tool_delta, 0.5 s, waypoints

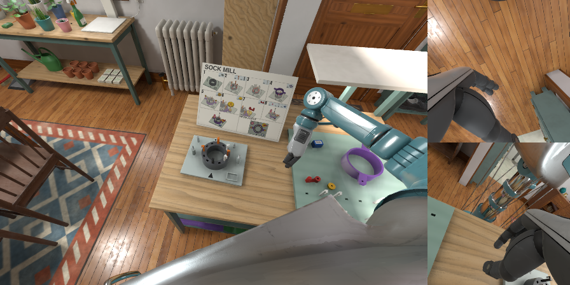R 271 569 333, -2 100 -1, -55 -2 -83, 15, tips 15 25 124, 15 68 125, 6 43 74. L -254 787 -476, 15 25 -96, 18 -96 -22, 96, tips 15 12 123, 21 -106 124, 4 -106 125. Base. Head -21 54. Camera 1505, 0 81 59, 100 0 0

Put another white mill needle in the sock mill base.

R669486554502501450499t500500500i500500500m500500500 L500500500
